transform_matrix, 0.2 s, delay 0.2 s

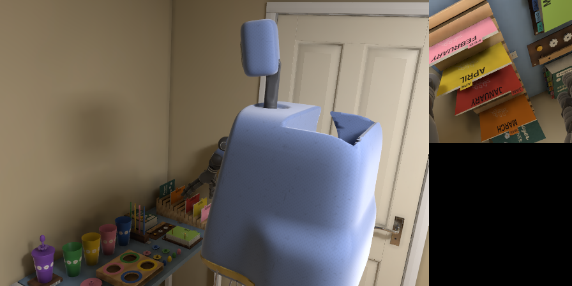R 717 -701 180, 40 6 -91, 40 88 23, 152, tips 0 -95 175, 15 94 176, -15 94 176. Base. Camera -346 992 1034, 48 -84 -26, -86 -51 6
matrix: -0.821 0.404 0.404 0.717 0.464 0.884 0.058 -0.701 -0.334 0.235 -0.913 0.180; gripper: 0.152; thumb: 0.000 -0.095 0.175; index: 0.015 0.094 0.176; middle: -0.015 0.094 0.176
base: 0.000 0.000 0.000

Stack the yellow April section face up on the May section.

matrix: -0.780 0.077 0.621 0.726 0.113 0.993 0.020 -0.741 -0.615 0.086 -0.784 0.167; thumb: 0.000 -0.094 0.176; index: 0.015 0.094 0.177
